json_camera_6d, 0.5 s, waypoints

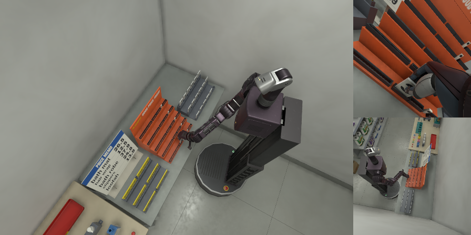R 36 164 1505, -4 40 92, -87 -47 16, 2, tips 13 31 105, 20 45 106, 6 45 106, -9 36 47, -19 35 43. Base. Camera 1483, -1 -45 -90
{"arm": {"position": [0.036, 0.164, 1.505], "rotation": [-0.493, 0.790, -0.363, -0.869, -0.468, 0.161], "gripper": 0.002, "thumb": [0.013, 0.031, 0.105], "index": [0.020, 0.045, 0.106], "middle": [0.006, 0.045, 0.106], "ring": [-0.009, 0.036, 0.047], "little": [-0.019, 0.035, 0.043]}, "base": [0.000, 0.000, 0.000]}

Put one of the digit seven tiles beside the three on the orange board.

{"arm": {"position": [0.037, 0.136, 1.479], "rotation": [-0.494, 0.790, -0.363, -0.869, -0.469, 0.161], "gripper": 0.027, "thumb": [0.013, 0.020, 0.105], "index": [0.020, 0.059, 0.106], "middle": [0.005, 0.059, 0.106], "ring": [-0.009, 0.034, 0.052], "little": [-0.019, 0.034, 0.046]}, "base": [0.000, 0.000, 0.000]}
